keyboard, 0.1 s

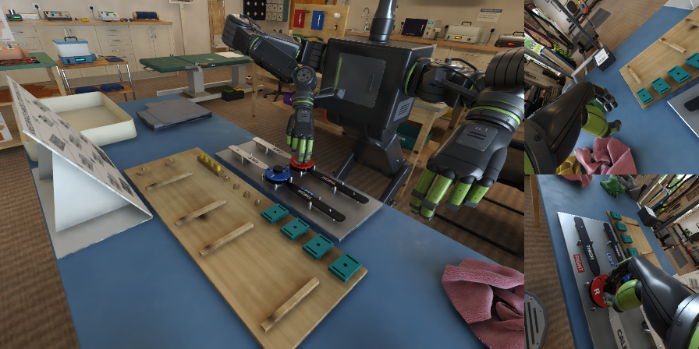R 138 378 688, -1 100 1, -9 1 -100, 19, tips 16 31 123, 23 64 125, 6 65 125, -10 41 64, -21 40 58. L 279 259 326, 1 100 0, 76 0 66, 25, tips 15 -27 124, 24 -67 125, 6 -67 125, -10 -40 66, -21 -39 60. Base. Camera 440, 2 55 84, 100 -4 0

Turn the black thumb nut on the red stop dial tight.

R> e2 x16 middle 0 -1 0 ring 0 0 -2
